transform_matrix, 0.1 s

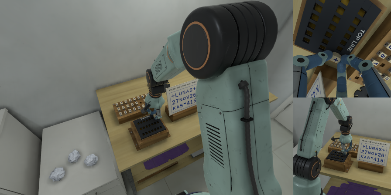R 444 -41 106, 4 0 -100, 100 1 4, 12, tips 0 -30 146, 6 2 147, -6 2 147. Base. Camera 46 177 705, 63 -28 -73, -41 -91 0
matrix: -0.006 0.999 0.036 0.444 1.000 0.006 -0.002 -0.041 -0.002 0.036 -0.999 0.106; gripper: 0.012; thumb: 0.000 -0.030 0.146; index: 0.006 0.002 0.147; middle: -0.006 0.002 0.147
base: 0.000 0.000 0.000

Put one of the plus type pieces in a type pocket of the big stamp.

matrix: -0.006 0.999 0.037 0.444 1.000 0.006 -0.002 -0.041 -0.002 0.037 -0.999 0.103; gripper: 0.010; thumb: 0.000 -0.022 0.143; index: -0.007 -0.004 0.139; middle: 0.007 -0.004 0.139
